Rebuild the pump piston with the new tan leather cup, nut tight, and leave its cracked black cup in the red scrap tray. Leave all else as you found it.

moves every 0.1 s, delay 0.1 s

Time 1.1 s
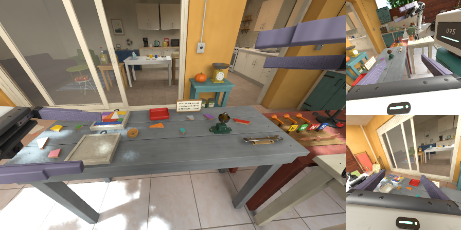C535 R548509321428514568568537564128e620570284 L458546297594524524524506403128e386585230 E482535

hold
R500497500 L500497500
R500490500e500490500 L500490500e500491500
R500482500e499483500 L500483500e500482499
R500478499e500478500 L500478500e500478500
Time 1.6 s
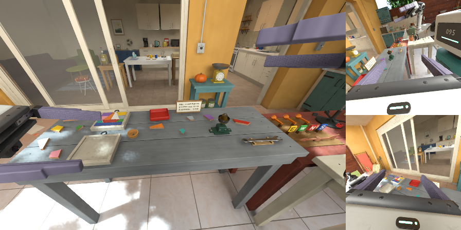C535 R548508321428514568568537564128e620571284 L458545297594524524524506403128e386586230 E482535

R500478500e501477500 L500478500e499478501
R500480500e500480500 L500480500e500480500
R500486500e497487500 L500486500e501484498
R500494500 L500494500
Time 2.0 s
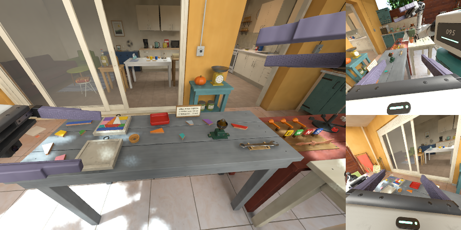C535 R548508321428514568568537564128e620570284 L458545297594524524524506403128e386586231 E482535

hold
hold
hold
hold
B500500499
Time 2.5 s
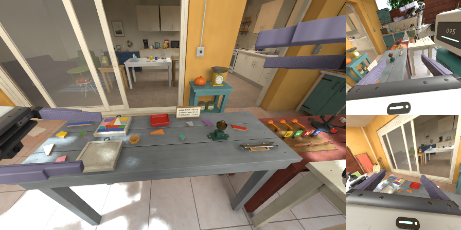C535 R548509321428514568568537564128e620570284 L458546297594524524524506403128e386585230 E482535

B500500490
B500500474
R501500500 B500500458
R502500500 B500500445
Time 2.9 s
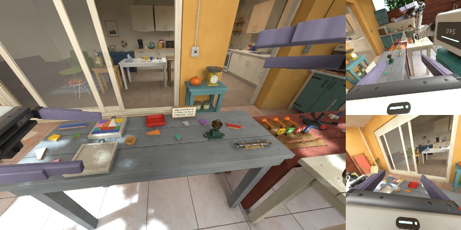C535 R548509321428514568568537564128e619570286 L458546297594524525524506403128e386585228 E482535

L501500501 B500500437
B500500435
B500500438
B500500445
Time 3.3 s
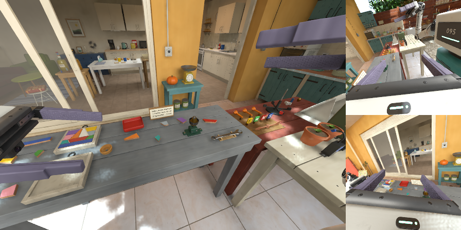C535 R549509321428514568568537564128e618570287 L458546297594524524524506403128e386585227 E482535

B500500456
B500500471
R499500500 L499500499 B501500487
R498500500 B507500490
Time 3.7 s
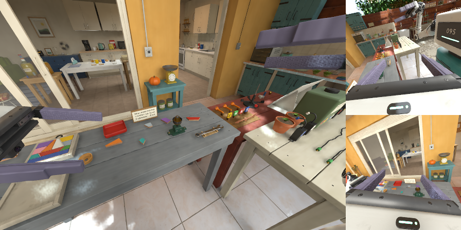C535 R549509321428514568568537564128e619570284 L458546297594524524524506403128e386585230 E482535

B521500480
R500501502 B536499464
B547498451
R501501503 B554497445
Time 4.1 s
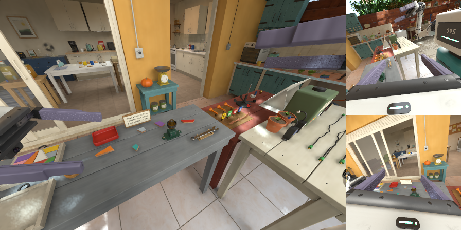C535 R548509321429514569568537563128e619570284 L458546297594524525524506403128e387585225 E482535

B554497444
L501500501 B549498449
B540498458
L500499498 B527499472
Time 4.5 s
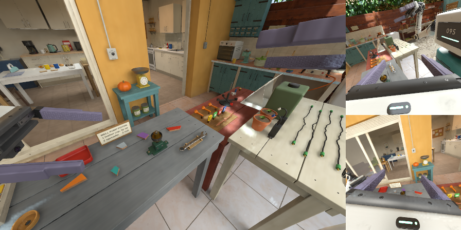C535 R549509321428514568568537563128e620570283 L458546297594524524524506403128e387585230 E482535

B511500488
R499499497 L499499497
hold
hold
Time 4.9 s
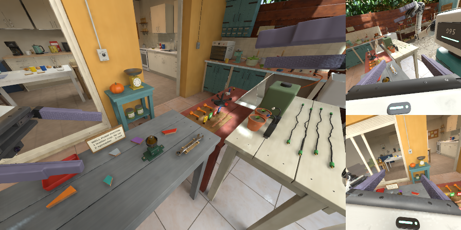C535 R548509321428514568568537564128e620570284 L458546297594524524524506403128e386585230 E482535

hold
hold
hold
hold
hold
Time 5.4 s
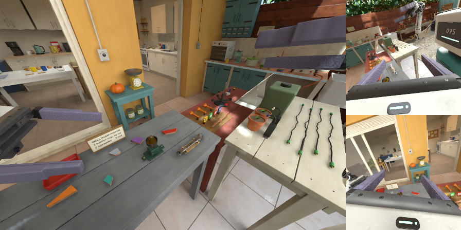C535 R548509321428514568568537564128e620570284 L458546297594524524524506403128e386585230 E482535

E507502
E530506
E562513
E589519
E600522
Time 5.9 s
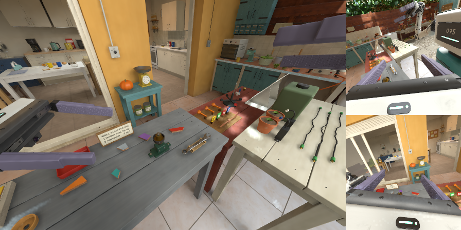C536 R558508316436514576574537556128e625570270 L465546301596524514513506401128e387585243 E488536

E590520
E561514
hold
hold
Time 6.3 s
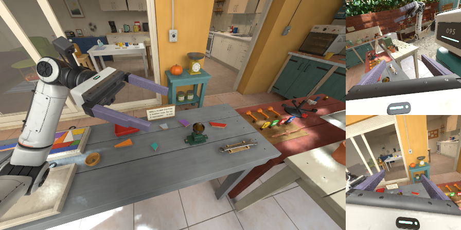C541 R585507290468514594589537526128e631568225 L493544310595524479477506403128e399583283 E509541

hold
hold
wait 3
L500500501
L502501504501499500500
